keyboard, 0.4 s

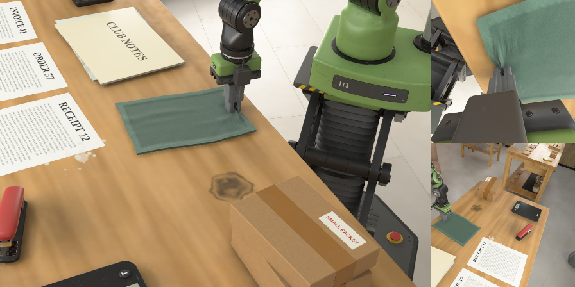R 76 883 1264, 0 100 0, -94 0 -35, 5. Camera 898, 3 62 79, 100 -4 0

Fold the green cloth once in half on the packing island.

> a4 r12 s2 x5
